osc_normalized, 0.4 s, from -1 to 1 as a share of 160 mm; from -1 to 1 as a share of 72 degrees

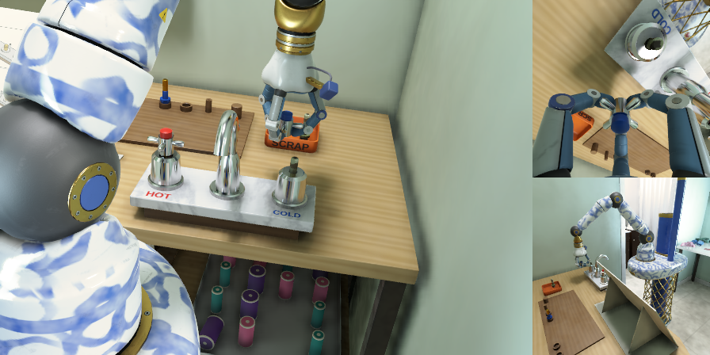R 525 -169 968, 0 1 -100, -22 98 1, 19, tips 0 -19 132, 15 8 132, -14 7 132. Base. Camera -282 -191 1372, 85 4 -52, 11 -99 10

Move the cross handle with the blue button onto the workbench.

[0.432, 0.131, -0.328, 0.000, 0.000, 0.000, 0.95, 0.000, 0.000, 0.000, 0.000, 0.000, 0.000, 0.000, 0.000, 0.000, 0.000, 0.000, 0.000]
